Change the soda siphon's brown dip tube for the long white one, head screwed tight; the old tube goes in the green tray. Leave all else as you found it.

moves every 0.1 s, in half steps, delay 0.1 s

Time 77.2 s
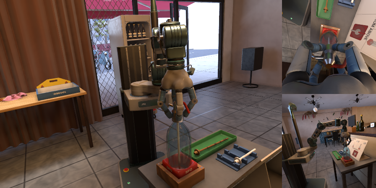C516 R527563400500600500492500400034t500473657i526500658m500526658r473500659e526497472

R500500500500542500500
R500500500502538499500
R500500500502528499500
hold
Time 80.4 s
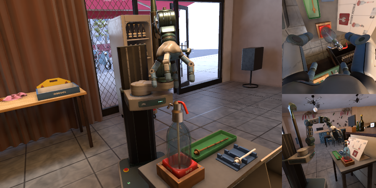C516 R527539425498591458466460415129t500426658i574500658m500574657r426500658e533477524

hold
hold
hold
hold
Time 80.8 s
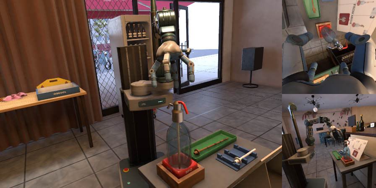C516 R527540425498591458466460415129t500426658i574500658m500574657r426500658e533477524

done
